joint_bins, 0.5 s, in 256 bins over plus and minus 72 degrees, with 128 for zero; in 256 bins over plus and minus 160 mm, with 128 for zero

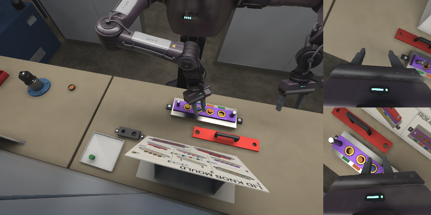R joints 88 18 -97 105 -63 -25 -46, 472 71 99, 37 28 -88, 61 -80 0, 31. L joints 119 105 -117 127 -70 -23 -58, 421 432 142, 49 12 -86, 25 -97 0, 70. Torso joints 756. Base. Camera 825 -18 767, -45 -12 -88, -17 98 -4

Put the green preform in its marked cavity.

130 156 128 130 133 128 123 99 128 128 128 128 128 128 128 161 128 128 128 128
